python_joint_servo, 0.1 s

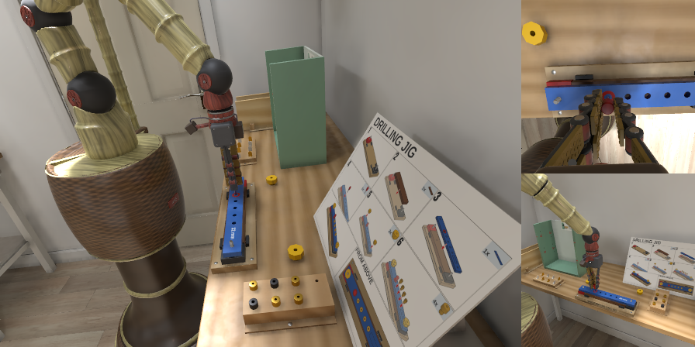R joints 10 -15 68 86 0 42 -27, 471 -77 92, -1 0 -100, 30 -95 0, 15. Torso joints 265. Base. Camera 777 -727 488, -29 83 -47, 96 26 -12
arm.servo_j([0.175, -0.270, 1.189, 1.503, 0.002, 0.725, -0.480])
arm.gripper.move(0.015)
torso.move(0.265)
base.move(0.000, 0.000, 0.000)

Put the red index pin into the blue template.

arm.servo_j([0.176, -0.260, 1.197, 1.499, 0.002, 0.711, -0.481])
arm.gripper.move(0.009)
